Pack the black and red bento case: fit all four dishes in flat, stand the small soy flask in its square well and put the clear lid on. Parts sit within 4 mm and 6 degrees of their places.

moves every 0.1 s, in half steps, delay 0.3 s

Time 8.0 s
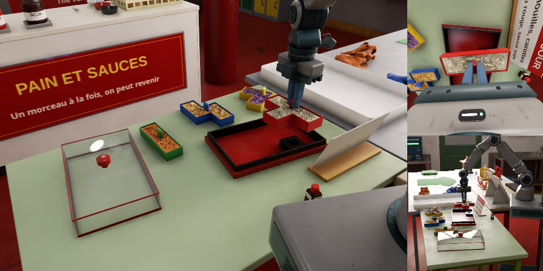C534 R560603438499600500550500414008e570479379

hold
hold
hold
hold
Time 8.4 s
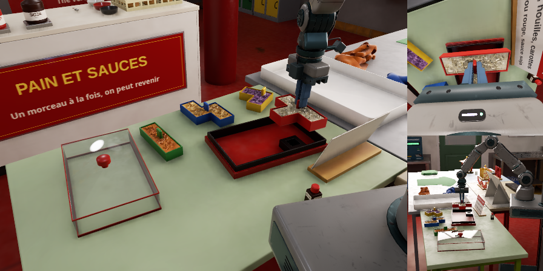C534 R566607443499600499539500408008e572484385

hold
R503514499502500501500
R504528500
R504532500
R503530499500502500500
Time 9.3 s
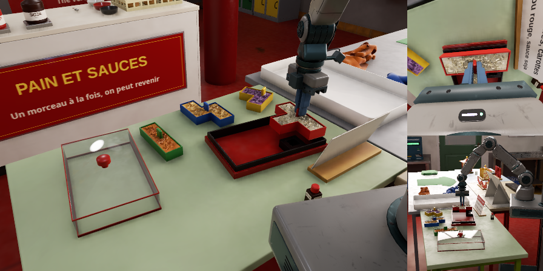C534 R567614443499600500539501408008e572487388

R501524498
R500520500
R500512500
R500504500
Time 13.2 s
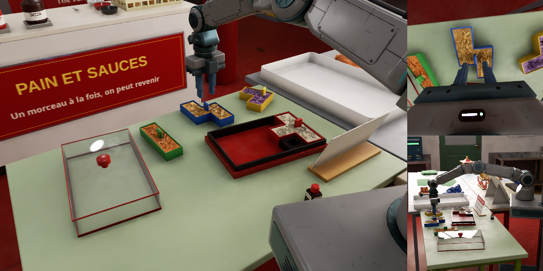C534 R500613474500600500585500553033e547530404

R500538500502498501500
R501536498
R503530499500500500500
R500516500
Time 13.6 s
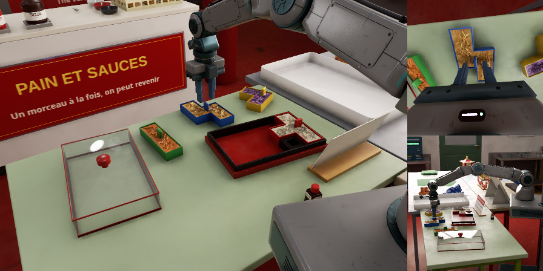C534 R500618474500600500585500553033e546534404

R500504500
hold
hold
R499500502500500500467
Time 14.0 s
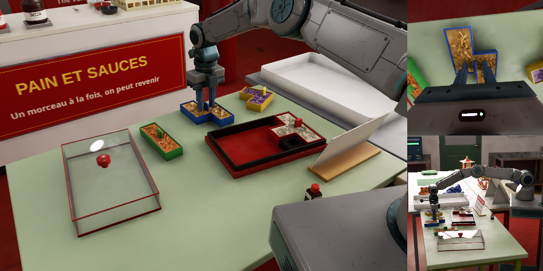C534 R500624474500600500585500553033e546537405

hold
hold
hold
R503496499
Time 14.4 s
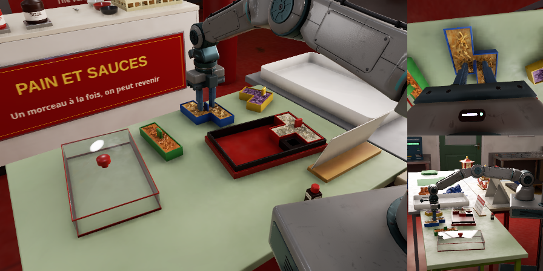C534 R500624474500600500585500553031e546537405

R503480499
R503460499500504500500
R510434491500514500500
R521420483500528500500
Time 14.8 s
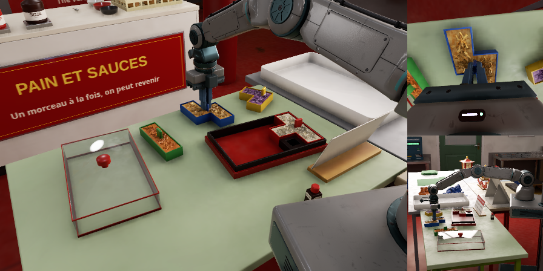C534 R500624474500600500585500553008e546537405

R534424471500546500500
R545440458498560499500
R550460456498566499500
R552474457500566500500
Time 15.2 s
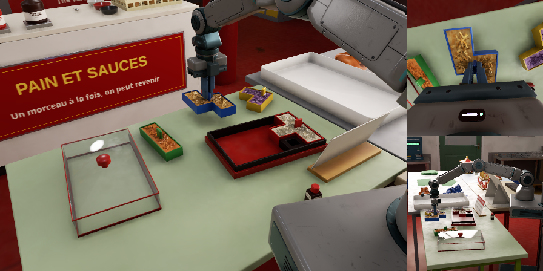C534 R502612472500600501590500543008e548524403

R552486457500566500500
R551492455498568499500e521446472
R551496455498568499500
R552498457500566500500
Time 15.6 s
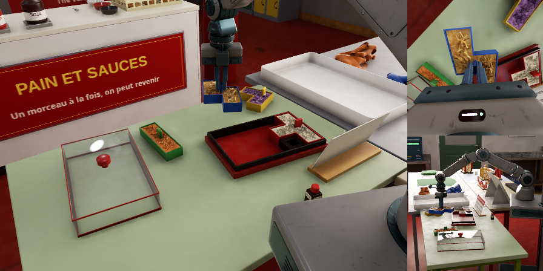C534 R512603464500600501600500503008e554505396

R552500457500566500500
R550504456498566499500
R547508457498564499500
R545512463500558500500
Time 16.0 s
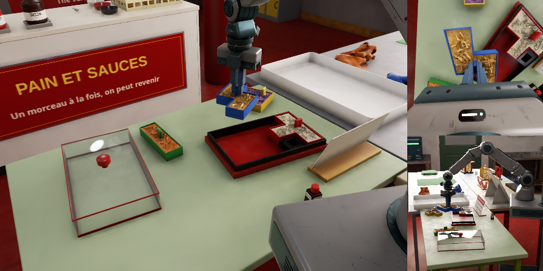C534 R524602454500600501585501448008e558493389

R534516471500544500500
R521520481498528499500
R508512492
R503504497500502500500
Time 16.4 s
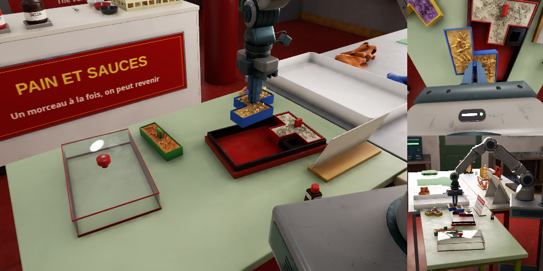C534 R535604445499600501551501414008e559486384

hold
hold
R502510490
R507522479
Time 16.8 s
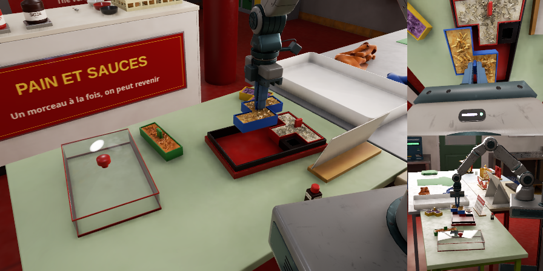C534 R537607442499600500540500408008e558486383

R506528481502502501500
R503530493
R501530498
R500528500
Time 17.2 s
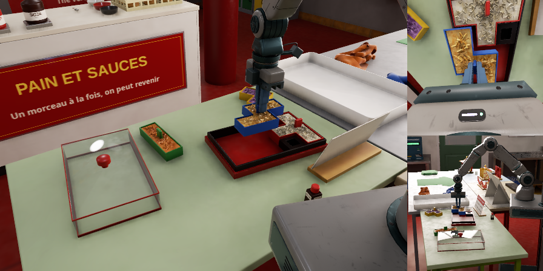C534 R538609440499600500540501408008e558486384

R500526500
R503528499
R504530502
R504524502
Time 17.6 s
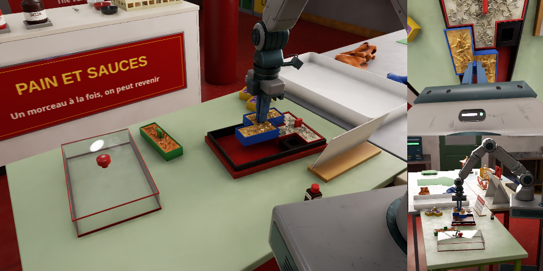C534 R539616439499600501539501408008e557490386

R503512499
R500504500
hold
R500500500
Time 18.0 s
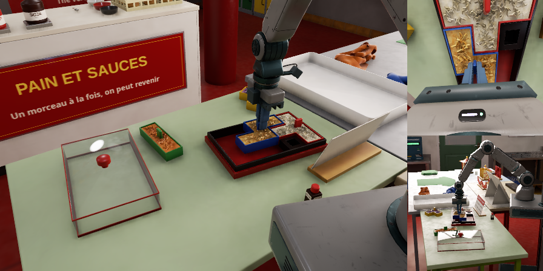C534 R539622439499600501539501408008e556493389

R500502500500500500525
hold
hold
hold
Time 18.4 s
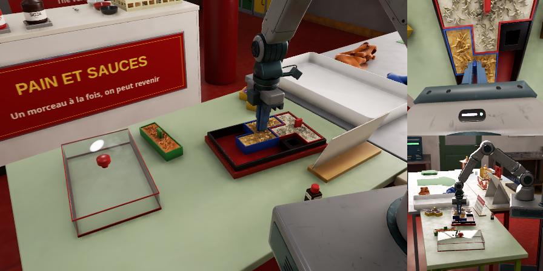C534 R539622439500600501539501408008e556494389

hold
hold
R500482500
R501462503500498500500
R506448522503494499500
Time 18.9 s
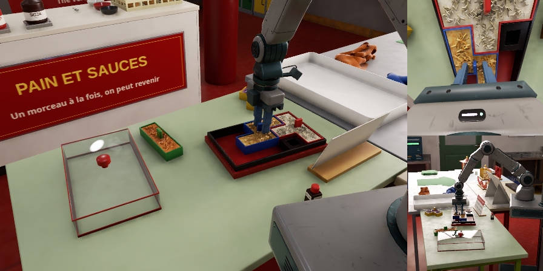C534 R539623439500600501539501408033e556494389

R508444545503488497500
R512454571503480497500
R516470588504474495500
R519486596505472493500
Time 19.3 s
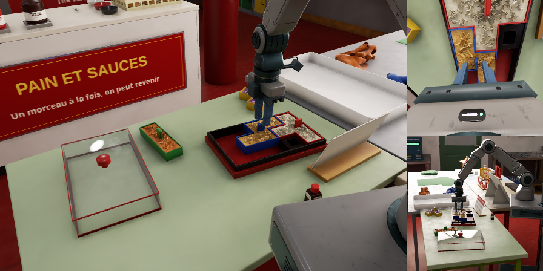C534 R540616441500600502541502409033e557490387

R518492598507472494500
R520496598507472494500
R520500598507472494500
R518504598505472493500
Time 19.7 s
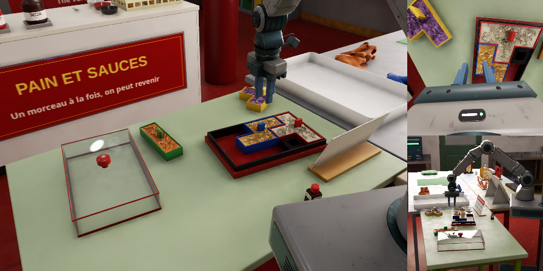C534 R543608459503600505557502418033e560494391

R516506597505472493500
R518512593505474493500
R516516582505476493500
R512520558504482495500
